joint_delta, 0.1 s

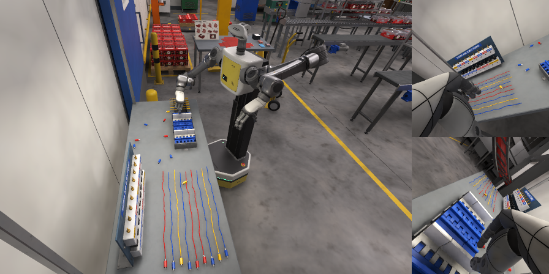R joints 30 37 -43 132 39 -75 -1, 530 -66 138, 27 -3 -96, 35 93 7, 9, tips 16 33 134, 16 71 136, 7 47 74, -11 45 66. L joints 49 140 -54 132 114 -36 15, 405 540 403, 0 0 -100, -100 0 0, 104, tips 9 10 133, 25 -112 135, 6 -113 135, -11 -113 131. Torso joints 818. Base. Camera 1056 1142 1066, -41 -61 -68, -86 51 5

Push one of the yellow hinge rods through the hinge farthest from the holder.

R510503506508512488508499t500499500i500498500m500500505r501499505 B500500500
